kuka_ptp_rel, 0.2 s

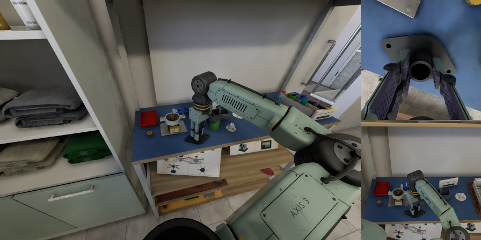R joints 67 104 -77 111 108 -97 7, 663 -70 35, 0 0 -100, 64 -77 0, 29. Torso joints 571. Camera 242 2 452, 78 2 -63, 3 -100 0

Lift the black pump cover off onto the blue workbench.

PTP_REL {A1 0.02, A2 -0.01, A3 -0.01, A4 0.05, A5 -0.05, A6 0.03, A7 0.02}
GRIP(40.3)
